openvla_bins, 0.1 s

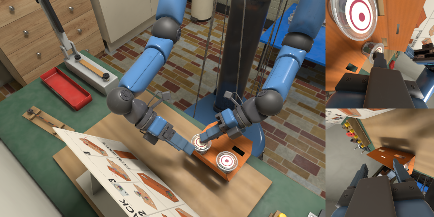R 61 111 692, 78 59 21, -27 2 96, 75. L 137 95 783, -77 50 40, -62 -41 -67, 0. Camera 1573, -7 -62 -78

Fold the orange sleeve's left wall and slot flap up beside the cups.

130 128 129 140 134 129 203 128 128 128 128 128 128 0
